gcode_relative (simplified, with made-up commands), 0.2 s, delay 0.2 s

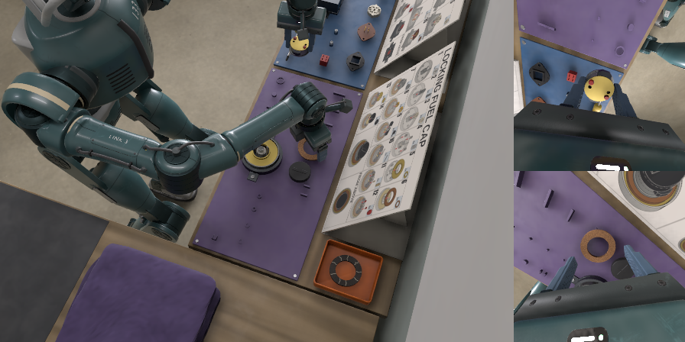R 546 32 50, 4 14 -99, 76 -64 -6, 86. L 433 271 96, -1 0 -100, -99 -12 1, 48. Base. Camera 696 -619 1182, -19 42 -89, 93 36 -3

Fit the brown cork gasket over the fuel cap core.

T1 G91 G1 X0.7 Y0.5 Z-1.6 A-0.1 B0.2 C-0.1 S86.4
T2 G91 G1 X0.0 Y0.0 Z0.0 A0.0 B0.0 C0.0 S37.6
